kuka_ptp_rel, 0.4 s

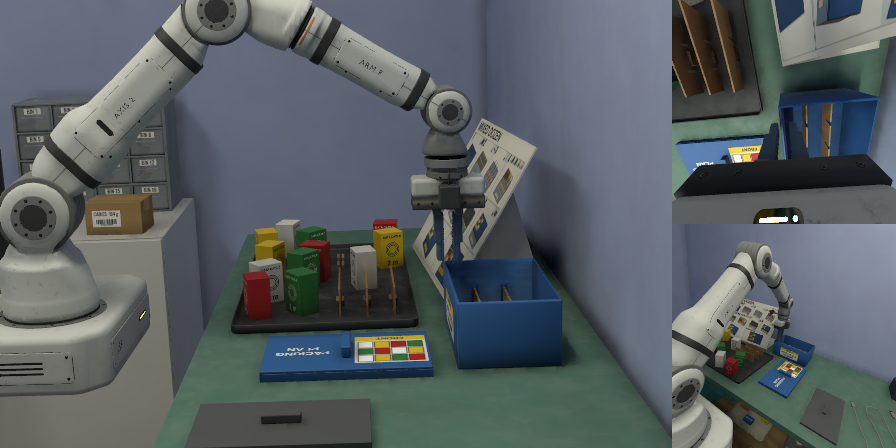R joints -6 40 82 0 58 -85, 675 66 120, 0 0 -100, 100 2 0, 14. Torso joints 472. Base. Camera 572 -1500 520, -4 98 -22, 100 4 -4

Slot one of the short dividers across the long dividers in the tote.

PTP_REL {A1 -7.18, A2 -4.45, A3 8.53, A4 -0.13, A5 -4.30, A6 6.77}
